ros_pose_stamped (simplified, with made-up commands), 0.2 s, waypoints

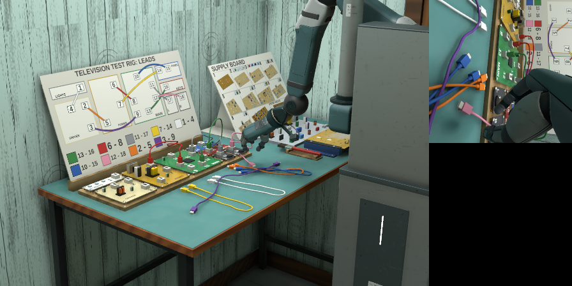R 13 534 60, 42 41 -81, -70 71 0, 12, tips 15 28 125, 16 66 126, 6 44 74. Base. Camera -1543 -554 698, 74 60 -31, 63 -78 0
pose: {position: {x: 0.0132, y: 0.5339, z: 0.0600}, orientation: {x: -0.360, y: 0.881, z: 0.115, w: 0.283}}
gripper: {position: 0.0121}
thumb: {thumb_x: 0.0149, thumb_y: 0.0277, thumb_z: 0.1246}
index: {index_x: 0.0156, index_y: 0.0655, index_z: 0.1256}
middle: {middle_x: 0.0060, middle_y: 0.0441, middle_z: 0.0743}
base: {forward: 0.0000, left: 0.0000, turn_left: 0.000}

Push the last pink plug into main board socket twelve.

pose: {position: {x: 0.0088, y: 0.5333, z: 0.0529}, orientation: {x: -0.364, y: 0.879, z: 0.118, w: 0.286}}
thumb: {thumb_x: 0.0147, thumb_y: 0.0276, thumb_z: 0.1246}
index: {index_x: 0.0155, index_y: 0.0659, index_z: 0.1256}
middle: {middle_x: 0.0060, middle_y: 0.0440, middle_z: 0.0741}
base: {forward: 0.0001, left: 0.0000, turn_left: 0.000}
